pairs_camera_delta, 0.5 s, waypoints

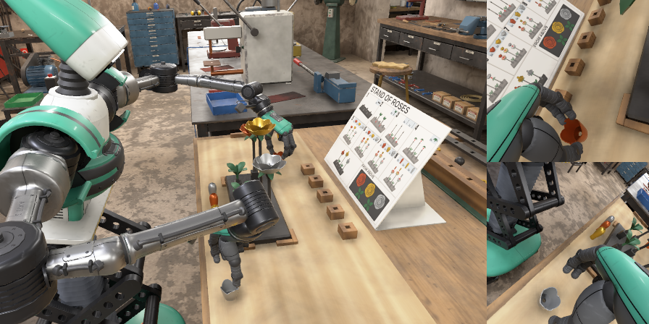R -30 206 745, 5 90 44, -42 -38 83, 63, tips 15 8 124, 24 85 125, 6 86 125, -10 40 66, -22 39 60. L 116 -29 1259, 5 90 44, -83 -21 51, 31, tips 15 -23 124, 24 -69 125, 6 -70 125, -10 -41 60, -21 -39 55. Base. Camera 598, -4 -90 -44

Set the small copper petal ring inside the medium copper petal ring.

R: position x=+0 y=+0 z=+0 grip=+1 thumb thumb_x=+0 thumb_y=+0 thumb_z=+0 index index_x=+0 index_y=-1 index_z=+0 middle middle_x=+0 middle_y=+0 middle_z=+0 ring ring_x=+0 ring_y=+0 ring_z=+0 little little_x=+0 little_y=+1 little_z=-1 | L: position x=+2 y=-58 z=-51 rotation rx=-0.6 ry=-10.2 rz=-4.6 grip=-14 thumb thumb_x=+0 thumb_y=-5 thumb_z=-1 index index_x=-1 index_y=+3 index_z=+0 middle middle_x=+0 middle_y=+0 middle_z=+0 ring ring_x=+0 ring_y=+0 ring_z=+0 little little_x=+0 little_y=-1 little_z=-1 | base forward=+0 left=+0 turn_left=+0.0
